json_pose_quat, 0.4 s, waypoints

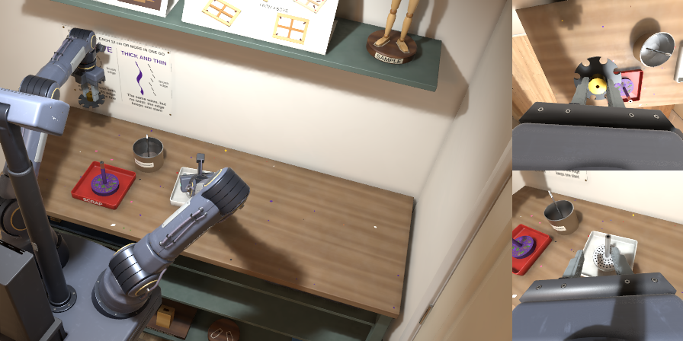R 523 -124 151, 66 49 -57, 60 -80 0, 50. L 597 322 263, 0 1 -100, -8 -100 -1, 31. Base. Camera -615 -737 1520, 66 23 -72, 41 -91 8
{"right": {"position": [0.523, -0.124, 0.151], "rotation": [0.147, -0.841, -0.280, -0.439], "gripper": 0.050}, "left": {"position": [0.597, 0.322, 0.263], "rotation": [0.003, -0.999, 0.038, -0.002], "gripper": 0.031}, "base": [0.000, 0.000, 0.000]}

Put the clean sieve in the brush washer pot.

{"right": {"position": [0.544, -0.136, 0.121], "rotation": [0.133, -0.849, -0.256, -0.443]}, "left": {"position": [0.597, 0.323, 0.263], "rotation": [-0.001, -0.999, 0.044, 0.000], "gripper": 0.000}, "base": [0.000, 0.001, -0.001]}
